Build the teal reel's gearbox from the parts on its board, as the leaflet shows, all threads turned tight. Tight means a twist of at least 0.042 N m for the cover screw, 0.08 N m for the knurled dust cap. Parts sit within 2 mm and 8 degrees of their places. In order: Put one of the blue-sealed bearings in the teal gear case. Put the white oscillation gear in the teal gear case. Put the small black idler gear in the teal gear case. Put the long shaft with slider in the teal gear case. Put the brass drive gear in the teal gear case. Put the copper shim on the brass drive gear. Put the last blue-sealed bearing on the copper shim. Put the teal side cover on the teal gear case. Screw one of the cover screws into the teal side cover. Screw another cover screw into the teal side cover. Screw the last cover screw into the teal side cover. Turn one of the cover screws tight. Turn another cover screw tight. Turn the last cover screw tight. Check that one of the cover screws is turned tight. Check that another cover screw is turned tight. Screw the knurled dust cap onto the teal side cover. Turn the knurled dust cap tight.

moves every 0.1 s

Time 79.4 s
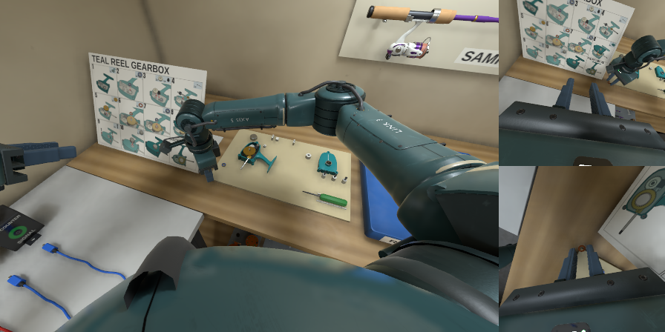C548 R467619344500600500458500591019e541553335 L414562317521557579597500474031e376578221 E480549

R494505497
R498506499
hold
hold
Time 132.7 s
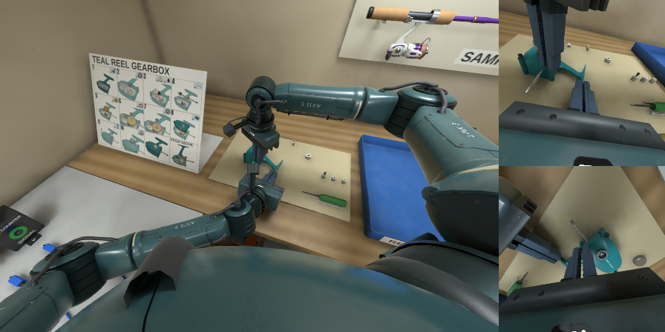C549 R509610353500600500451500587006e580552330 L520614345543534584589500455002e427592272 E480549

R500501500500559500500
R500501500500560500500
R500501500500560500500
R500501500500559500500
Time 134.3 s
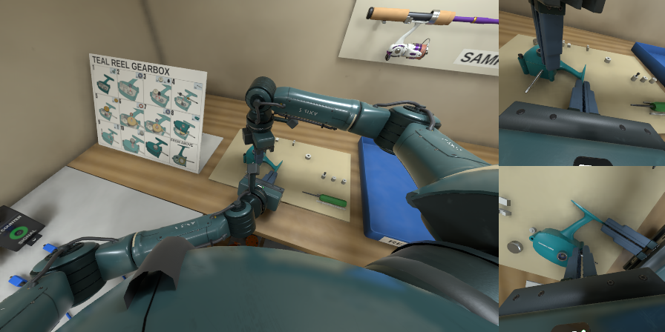C549 R509610353501600500517500401010e579561328 L520614345543534584589500455002e427592271 E480549

R500501500500513501500
R500500500
hold
hold
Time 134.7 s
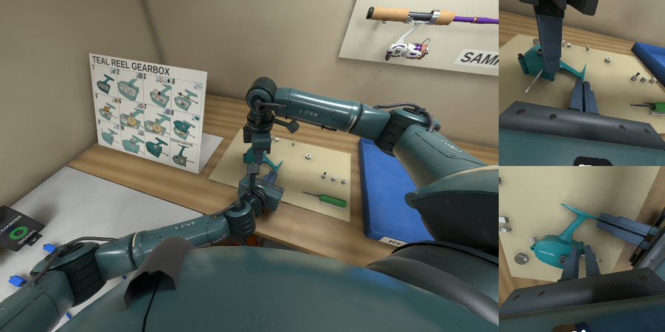C549 R509610353500600500505500400013e580561327 L520614345543534584589500455002e427592271 E480549

R501495500500498500500
R503490499500493500500e502491502
R508488498500482500500
R514489498500470500500
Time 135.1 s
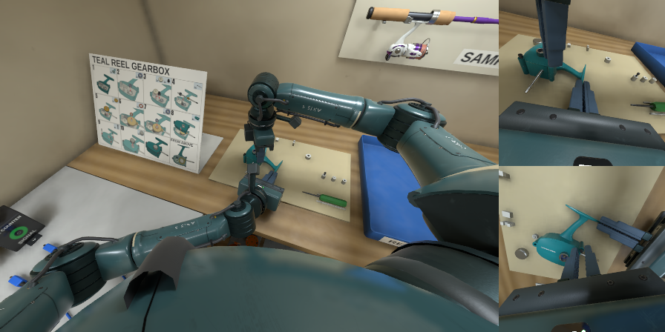C549 R511607353500600500518500402013e581559327 L520614345543534584589500455002e427592271 E480549

R519493496500457500500
R523496496500449500500
R524499495500445500500
R524499495500444500500
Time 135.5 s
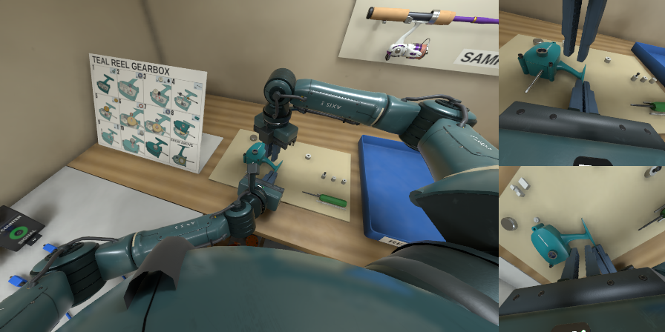C549 R520605351500600500577500437013e590556324 L520614345543534584589500455002e427592271 E480549

R525500495500444499500
R525500495500445500503
R524500495500445500500
R524499495500445500500
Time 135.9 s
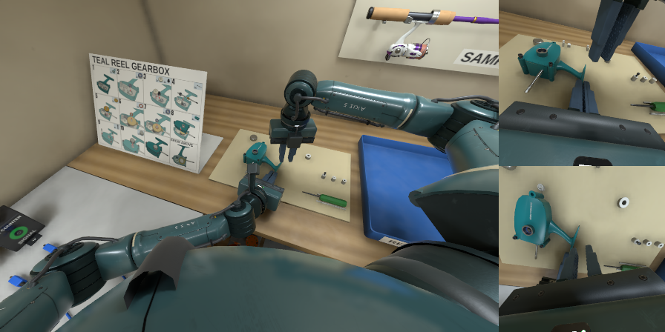C549 R529605349500600500600500503016e599553319 L520614345543534584589500455002e427592271 E480549

R524499495500444500500
R524499495500444500500
R524499496500445500500e517489486
R524499495500445499500
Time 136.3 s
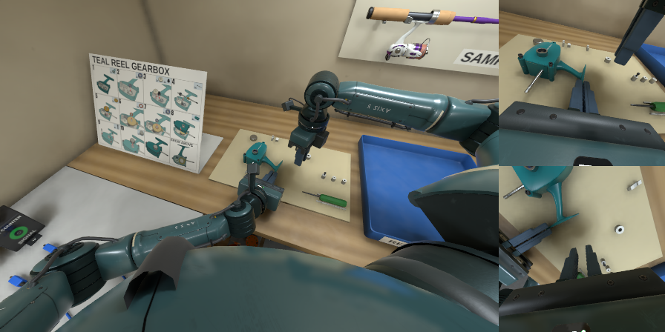C549 R541604347500600500557500582016e608549312 L520614345543534584589500455002e427592271 E480549

R524499496500445500500
R525500495500444500500
R525499495500444500500
R524500495500445500500
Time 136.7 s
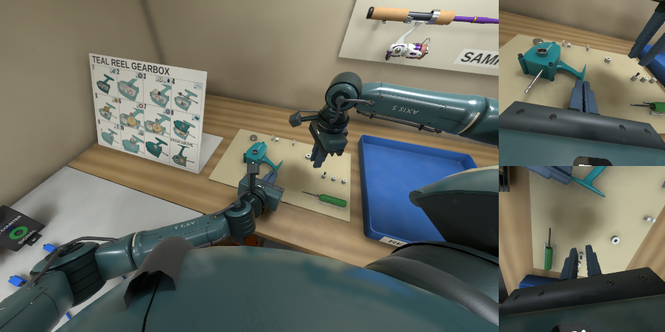C549 R551604345500600500479500598016e615546305 L520614345543534584589500455002e427592272 E480549

R522502496500450500500
R519504496500457500500
R512506497500470500500
R507507499500483499500
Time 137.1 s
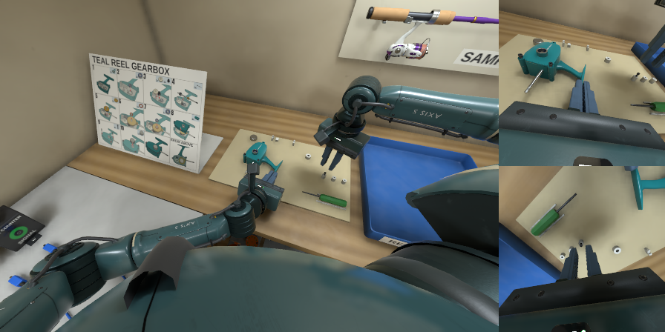C549 R559605343499600500426500568016e620544298 L520614345543534584589500455002e427592272 E480549

R503505500500493499500
hold
hold
hold
R499504500
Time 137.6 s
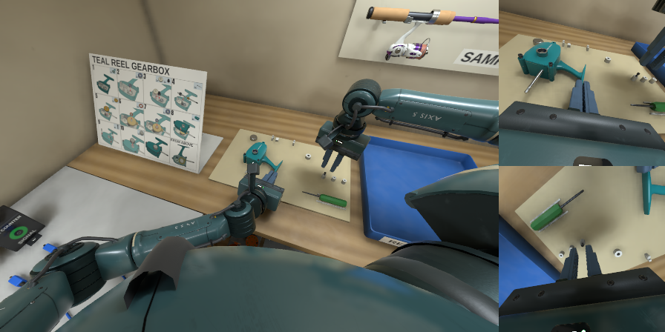C549 R560607343500600500422500563016e620544298 L520614345543534584589500455002e427592272 E480549

R499509500500500500497
R500513500
R500515501
R499512501
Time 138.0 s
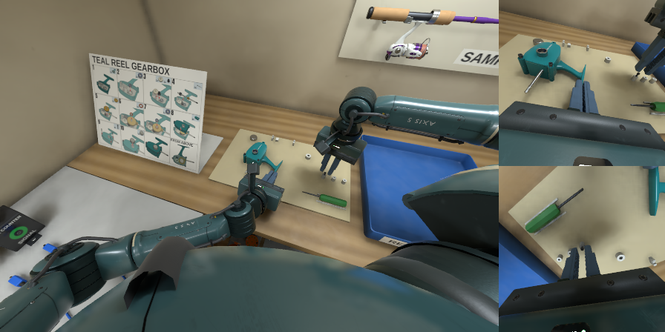C549 R560611343500600500422500563013e619545299 L520614345543534584589500455002e427592272 E480549

R499508500
R500504500
hold
hold
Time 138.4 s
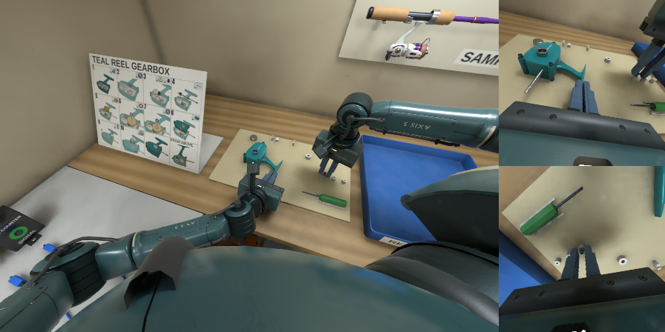C549 R560614343500600500422500563013e619546299 L520614345543534584589500455002e427592272 E480549

R500499500500501500496
hold
R500500500500500500497
hold
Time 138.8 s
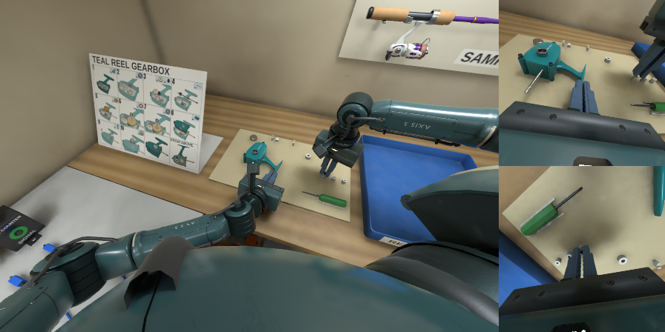C549 R560614343500600500423500563006e619546299 L520614345543534584589500455002e427592272 E480549

hold
hold
R500498500
R500494500500500500504
R499485500
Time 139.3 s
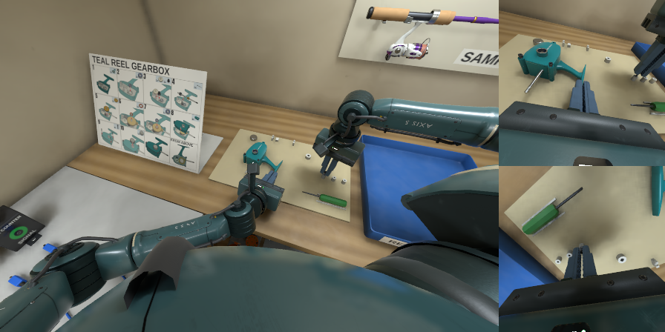C549 R560612343500600500423500563006e619546299 L520614345543534584589500455002e427592271 E480549

R497479501500498501500
R490477507500491500500
R480478515500482500500
R467485524500472500500e474506533
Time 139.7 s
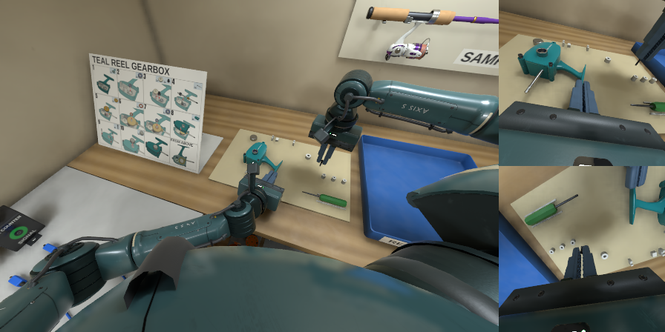C549 R554602348500600500412500548006e617546303 L520614345543534584589500455002e427592272 E480549

R458491530500464500500e465505540
R453495533500460499500e458507541
R451496534501459500500
R451497535501458500500
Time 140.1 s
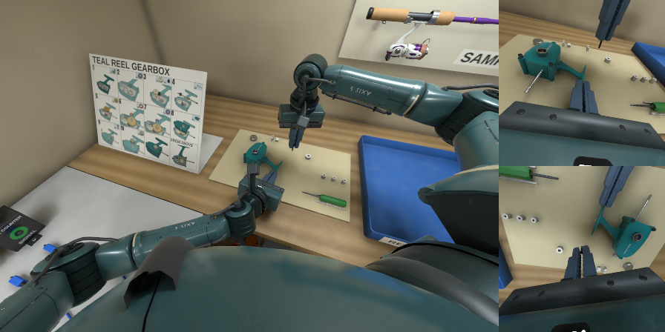C549 R533600362500600499400500490006e599549320 L520615345543534584589500455002e427592271 E480549

R452497534501458500500
R457500530501463500500
R464502526501469500500
R477505517501479500500
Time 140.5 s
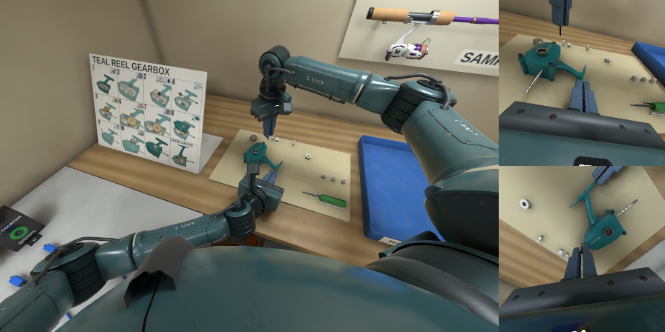C549 R516601374500600499418500443006e579549330 L520615345543534584589500455002e427592271 E480549

R488506509501489501500
R497505504501496501500
R500502501500499500500
R500500500
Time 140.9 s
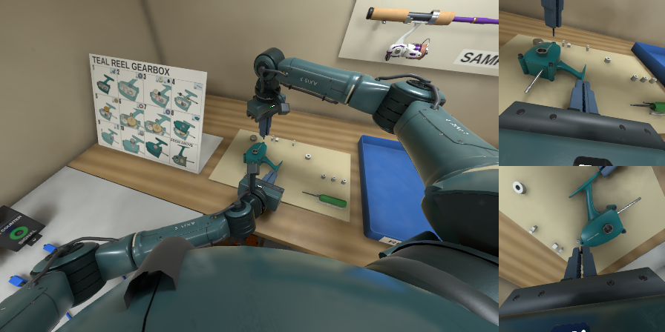C549 R514602375500600500422500438006e575550331 L520615345543534584589500455002e427592271 E480549

hold
R500500500
R500502499500498500500
R500505498500497500500
R500506498500497500500
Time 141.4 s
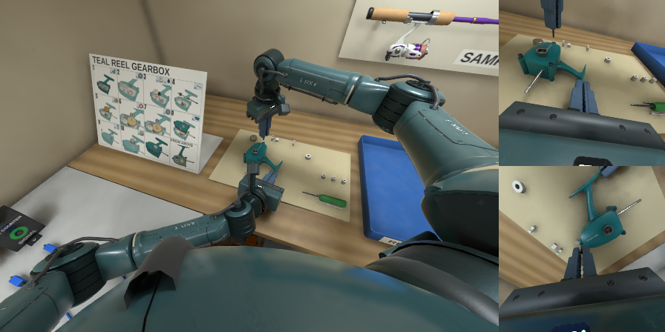C549 R514603375500600500423500436006e576550331 L520615345543534584589500455002e427592271 E480549

R500505499500497500500
R500505500
R500506500
R500506500
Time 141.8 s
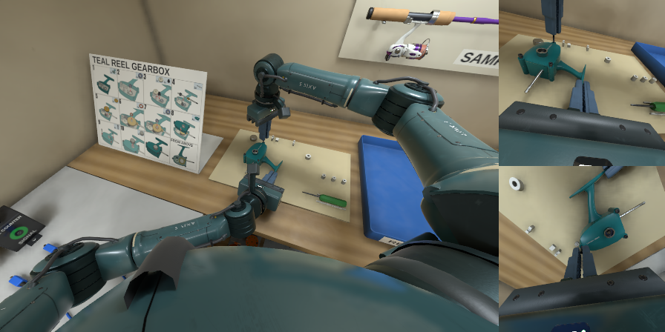C549 R514605374500600500425500434006e576551331 L520615345543534584589500455002e427592271 E480549

R500505500
R500505500
R500506500
R500506500
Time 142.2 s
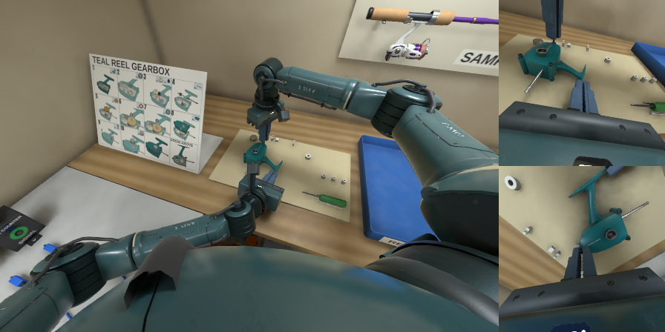C549 R514608374500600500425500434006e576552331 L520615345543534584589500455002e427592271 E480549

R500505500
R500505500
R500505500
R500506500
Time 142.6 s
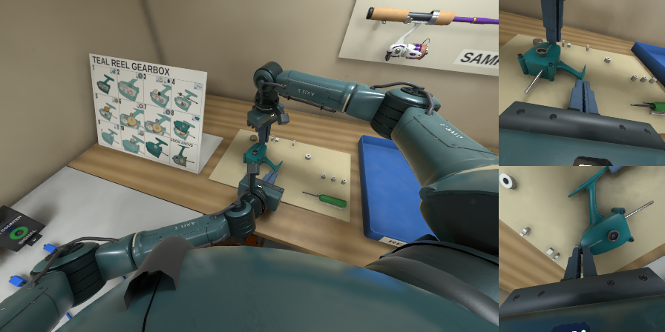C549 R514610375500600500425500434006e575553331 L520615345543534584589500455002e427592271 E480549

R500504500
R500500500
hold
hold
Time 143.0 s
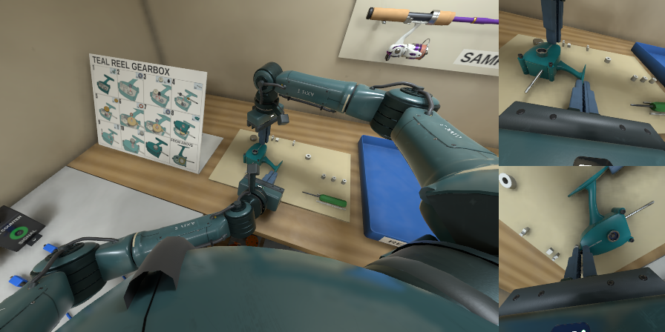C549 R514610375500600500425500434006e575553331 L520615345543534584589500455002e427592271 E480549

hold
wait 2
R500500500500524500500
R500500500500549500500
R500500500500558500500
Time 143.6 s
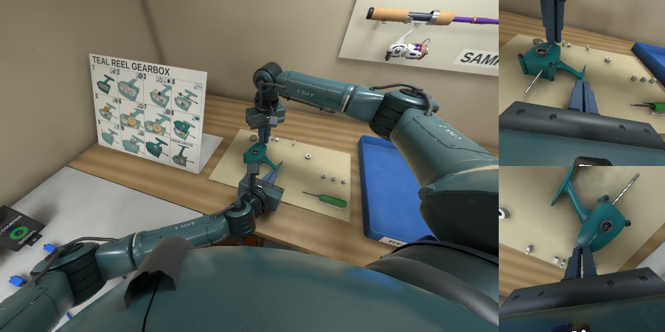C549 R514610374500600500403500474006e575554331 L520615345543534584589500455002e427592271 E480549

R500500500500559500500
R500500500500559500500
R500500500500559501500
R500500500500559501500
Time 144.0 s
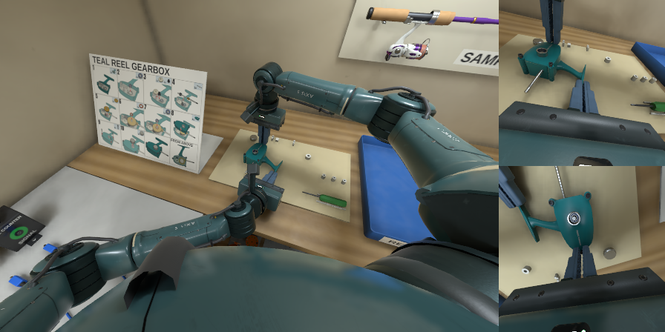C549 R514610375499600500418500557006e575555330 L520615345543534584589500455002e427592271 E480549

R500500500500559500500
R500500500500559500500
R500501500500560500500
R500501500500559500500
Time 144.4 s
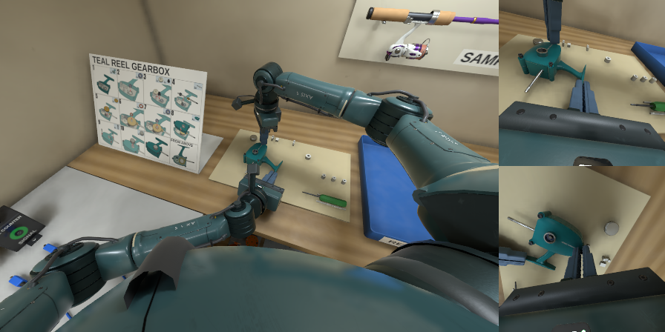C549 R514610375500600500492500600006e575557330 L520615345543534584589500455002e427592271 E480549

R500501499500559500500
R500501499500559500500
R500501499500559500500
R500501499500559500500
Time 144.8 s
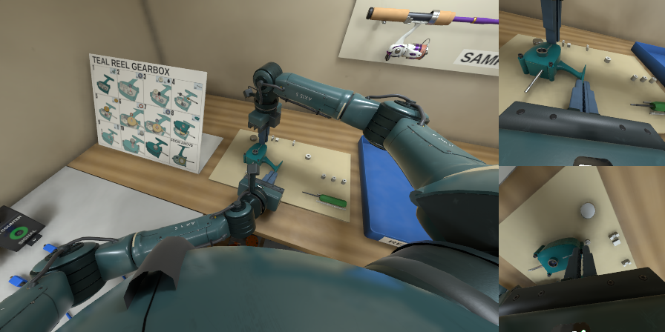C549 R514610375500600500571500570006e574559330 L520615345543534584589500455002e427592271 E480549

R500501499500559501500
R500501499499559501500
R500501498499559500500
R500501498499559500500
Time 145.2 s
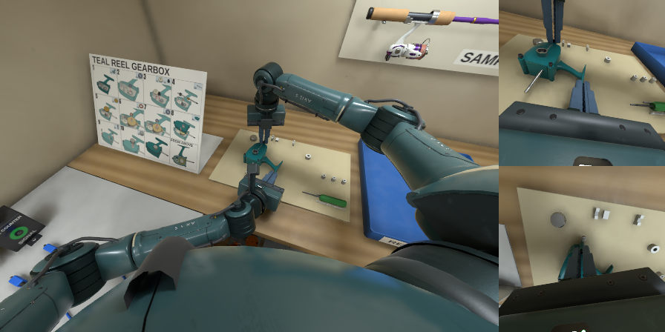C549 R514610375500600500600500502006e574561329 L520615345543534584589500455002e427592271 E480549

R499501498500559500500
R499501499500559500500
R499501499499559501500
R499501499499559501500
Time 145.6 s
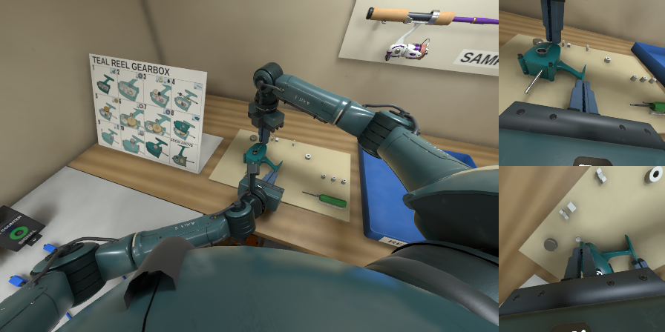C549 R514610375500600500557500418006e573564329 L520615345543534584589500455002e427592271 E480549

R499501499500559500500
R499501499500559500500e496511497
R499501499500556501510
R499501499500536501507
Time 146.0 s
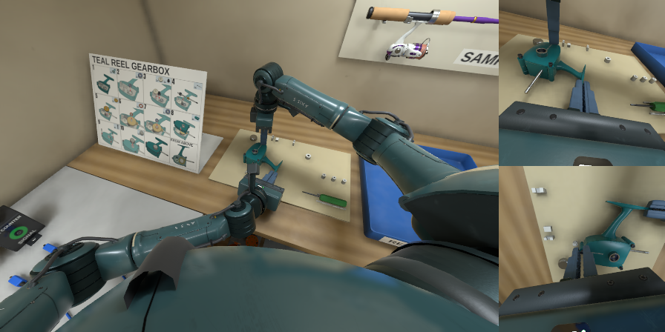C549 R514610375500600500485500401007e571567328 L520614345543534584589500455002e427592271 E480549

hold
hold
hold
hold
R500500501500476500500
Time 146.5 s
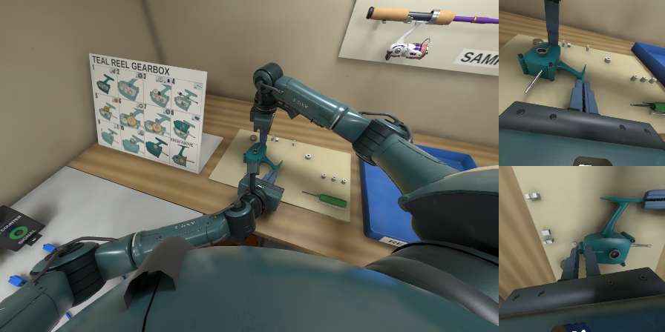C549 R514610374500600500478500402013e571568327 L520614345543534584589500455002e427592272 E480549

R500500501500452499500
R501500500500443499500
R501500500500442500500
R500500500500442500500
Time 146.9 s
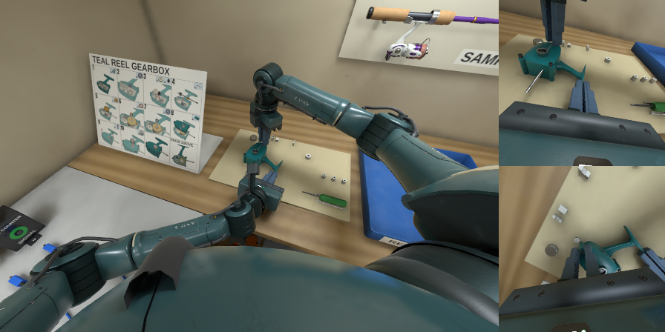C549 R514610375500600500558500418013e573565328 L520614345543534584589500455002e427592272 E480549

R500500500500441500500
R500500500500441500500
R500500500500442500500
R500500500500442500500
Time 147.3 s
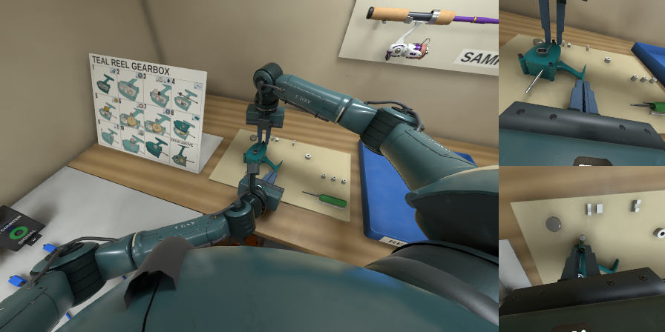C549 R514610374500600500600500491013e574562329 L520614345543534584589500455002e427592271 E480549

R500500500500442500500
R500500500500441500500
R500500500500441499500
R500500500500441499500
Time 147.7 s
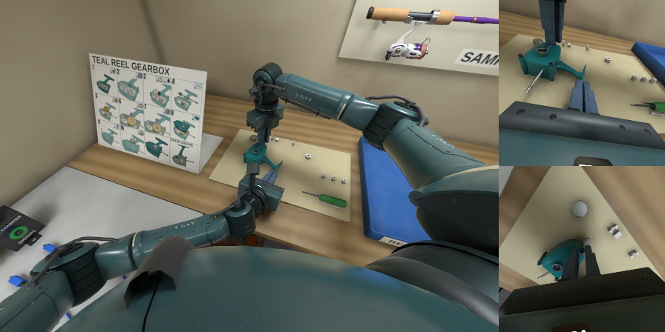C549 R514610374500600500571500570013e574559330 L520614345543534584589500455002e427592271 E480549

R500500500500442500500
R501500501500442500500
R500500500500442500500
R500500500500442500500
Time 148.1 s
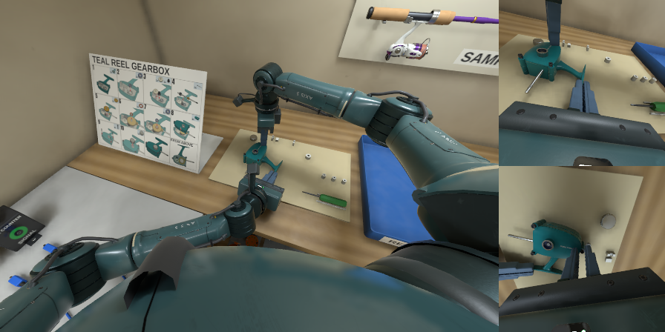C549 R514610374500600500493500600013e575557330 L520614345543534584589500455002e427592271 E480549

R500500500500442500500
R500500500500442500500
R500500500500442500500
R501500500500441499500
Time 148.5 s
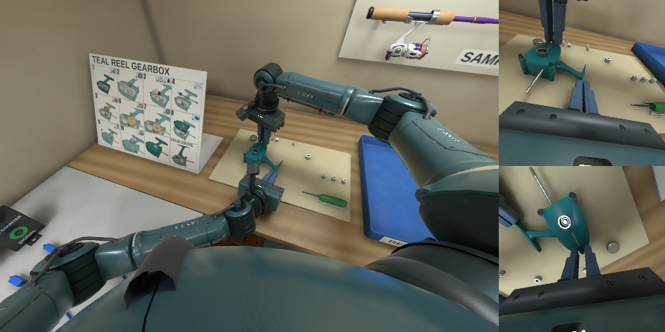C549 R514610375500600500420500560013e575555330 L520614345543534584589500455002e427592272 E480549

R500500500500441499500
R500500500500442500500
R500500500500442500500
R500500500500441499500
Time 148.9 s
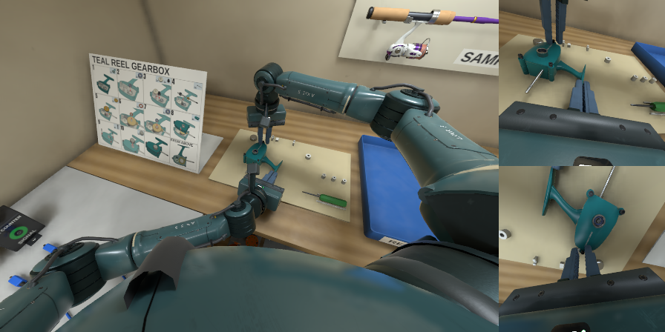C549 R514610375500600500401500488013e576554331 L520614345543534584589500455002e427592271 E480549

R500500500500445499495
R500500500500466500500
R500500500500488500500
R500500500500498500497
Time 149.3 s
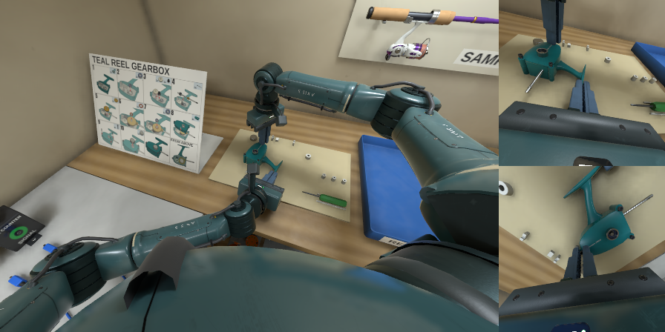C549 R514610375500600500420500440006e576553331 L520614345543534584589500455002e427592271 E480549

hold
hold
R500500500500500500504
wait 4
R500500500500524500500
R500500500500548500500
